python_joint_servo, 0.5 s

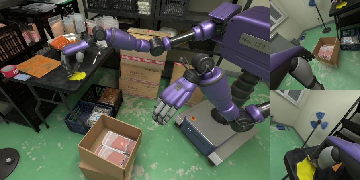R joints 75 24 -6 50 21 -58 0, 1176 -662 795, 32 0 -95, 93 -20 31, 0, tips 26 71 218, 38 92 221, 7 88 219, -22 88 212, -48 92 191. L joints 51 -18 -34 100 -11 -116 32, 737 -79 726, -12 0 -99, -99 0 12, 168, tips 26 19 216, 37 -182 218, 7 -183 219, -22 -184 213, -49 -181 180. Torso joints 227. Camera 1219 294 1402, -39 -63 -68, -86 50 3
right.servo_j([1.313, 0.423, -0.108, 0.867, 0.374, -1.004, 0.006])
right.gripper.move(0.000)
right.move_thumb(0.026, 0.071, 0.218)
right.move_index(0.038, 0.092, 0.221)
right.move_middle(0.007, 0.088, 0.219)
right.move_ring(-0.022, 0.088, 0.212)
right.move_little(-0.048, 0.092, 0.191)
left.servo_j([0.883, -0.315, -0.599, 1.747, -0.199, -2.033, 0.558])
left.gripper.move(0.168)
left.move_thumb(0.026, 0.019, 0.216)
left.move_index(0.037, -0.182, 0.218)
left.move_middle(0.007, -0.183, 0.219)
left.move_ring(-0.022, -0.184, 0.213)
left.move_little(-0.049, -0.181, 0.180)
torso.move(0.227)

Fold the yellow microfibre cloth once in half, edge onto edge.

right.servo_j([1.199, 0.434, -0.111, 1.088, 0.334, -1.040, 0.062])
right.move_thumb(0.027, 0.084, 0.213)
right.move_index(0.036, 0.081, 0.217)
right.move_middle(0.007, 0.085, 0.217)
left.servo_j([0.882, -0.314, -0.599, 1.748, -0.199, -2.032, 0.558])
